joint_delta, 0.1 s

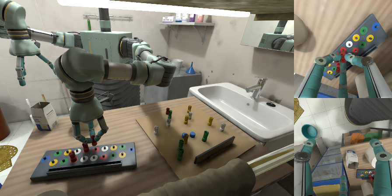R joints 105 25 -83 103 -117 124 127, 449 -81 202, 0 0 -100, 0 100 0, 142, tips 0 -82 147, 71 41 147, -71 41 147. L joints 83 46 -72 87 -142 128 100, 547 305 79, 0 0 -100, -26 96 0, 9, tips 0 13 145, 11 -7 146, -10 -6 146. Torso joints 257. Base. Camera 784 590 413, -81 -32 -48, -38 92 3

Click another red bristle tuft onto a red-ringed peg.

L480501505503497484509508t500478486i471517477m529515478 B500500500
